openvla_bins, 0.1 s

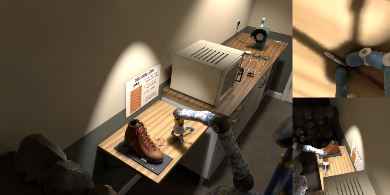R 241 293 1839, 12 75 65, -74 50 -44, 81, tips 0 -112 126, 14 8 132, -15 8 133. Base. Camera 2038, 5 -84 -54

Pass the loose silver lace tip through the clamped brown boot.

128 129 129 128 128 128 145 128 128 128 128 128 128 128 128 128 128 128 128
